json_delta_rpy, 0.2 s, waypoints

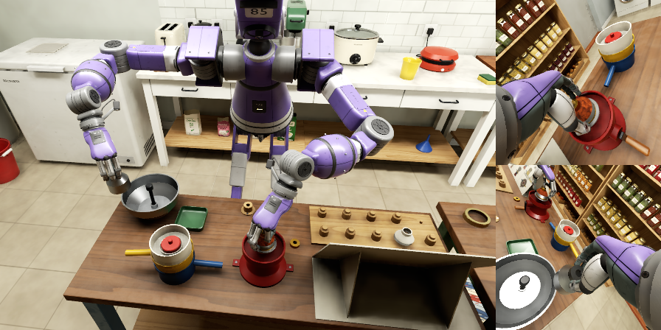R 444 -407 233, 0 0 -100, 81 58 0, 31, tips 15 23 124, 21 69 125, 4 69 125, -13 64 122. L 568 55 142, 1 -1 -100, -82 57 -1, 64, tips 15 -8 125, 24 -87 125, 7 -87 125, -10 -40 66. Base. Camera 1124 70 827, -78 -8 -62, -10 99 0

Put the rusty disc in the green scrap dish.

{"right": {"position": {"x": -0.1, "y": 0.1, "z": 0.5}, "grip": 0.17, "thumb": {"thumb_x": 1.6, "thumb_y": 15.0, "thumb_z": -3.7}, "index": {"index_x": -0.2, "index_y": -9.4, "index_z": -2.0}, "middle": {"middle_x": 0.6, "middle_y": -5.9, "middle_z": -2.2}, "ring": {"ring_x": 0.0, "ring_y": 0.8, "ring_z": 0.0}}, "left": {"position": {"x": 0.6, "y": 0.2, "z": -0.4}, "rotation": {"roll": 0.0, "pitch": -0.1, "yaw": 0.1}, "grip": 0.66, "thumb": {"thumb_x": 0.0, "thumb_y": 0.1, "thumb_z": 0.0}, "index": {"index_x": 0.0, "index_y": 2.0, "index_z": 0.0}, "middle": {"middle_x": 0.0, "middle_y": 2.0, "middle_z": 0.0}, "ring": {"ring_x": 0.0, "ring_y": 0.0, "ring_z": 0.1}}, "base": {"forward": 0.1, "left": 0.0, "turn_left": 0.0}}
